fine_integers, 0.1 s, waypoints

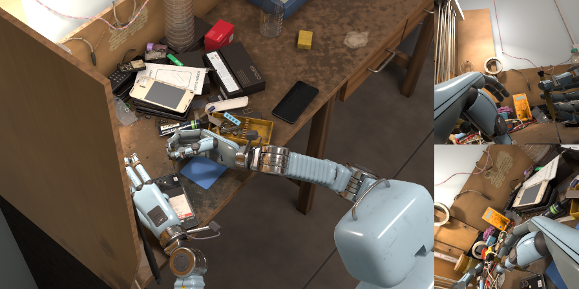R 780 -3 857, 34 94 3, 90 -32 -28, 5, tips 18 76 127, 24 94 124, 7 100 128, -11 108 123, -28 111 106. L 790 80 822, 59 -55 -59, -73 -6 -68, 108, tips 15 -30 126, 25 -155 128, 6 -155 127, -9 -63 72, -21 -61 62. Camera 79 683 2145, 39 -47 -79, -77 -64 0
78001,-300,85728,-15089,-7643,-12748,460,1798,7609,12732,2401,9415,12442,741,10023,12775,-1136,10836,12256,-2774,11133,10601,79045,7977,82204,-17400,20739,-13542,10800,1481,-3042,12639,2456,-15521,12776,618,-15525,12698,-932,-6282,7165,-2065,-6095,6235

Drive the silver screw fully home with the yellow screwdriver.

78017,-265,85414,-16666,-5375,-15073,0,1910,8303,12512,2265,8611,12145,805,10041,12730,-1131,10749,12257,-2764,11062,10632,79120,7992,82068,-17350,20696,-13567,10800,1340,-2798,12593,2451,-15519,12779,615,-15523,12694,-958,-6299,7118,-1993,-6105,6234
